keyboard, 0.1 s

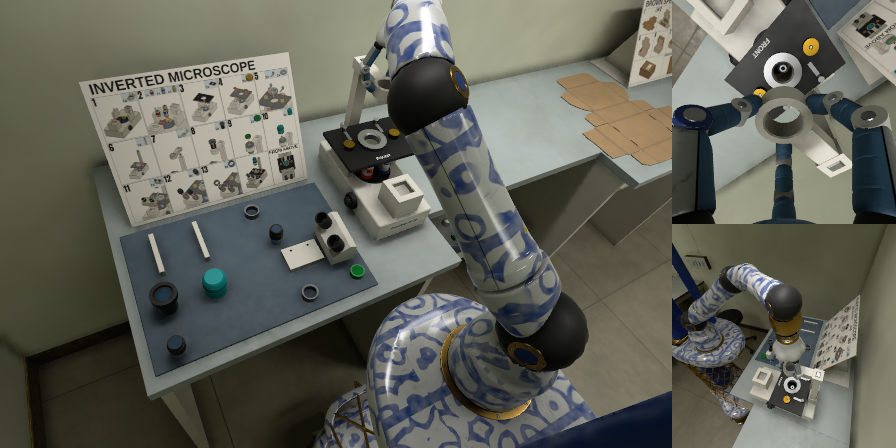R 170 468 746, -1 100 2, -70 -2 71, 46, tips 0 -31 145, 27 16 145, -27 15 145. Base. Camera 754, 11 78 62, 99 -14 0

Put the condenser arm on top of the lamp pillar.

> x15 thumb 0 -10 4 index 11 7 6 middle -11 7 6
